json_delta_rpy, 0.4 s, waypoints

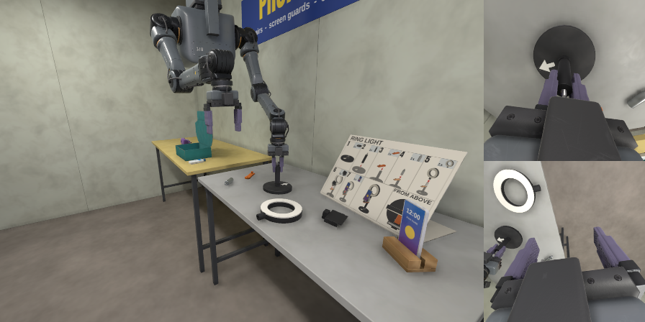R 610 -198 337, 0 0 -100, 0 -100 0, 94. L 475 139 102, 0 0 -100, -53 -85 0, 24. Base. Camera 1285 -511 417, -84 47 -25, 49 87 -3

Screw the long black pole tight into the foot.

{"right": {"position": {"x": 0.1, "y": -0.1, "z": 0.0}}, "left": {"position": {"x": 0.8, "y": -0.4, "z": 0.0}, "rotation": {"roll": 0.2, "pitch": -0.4, "yaw": -50.5}, "grip": 0.00}}
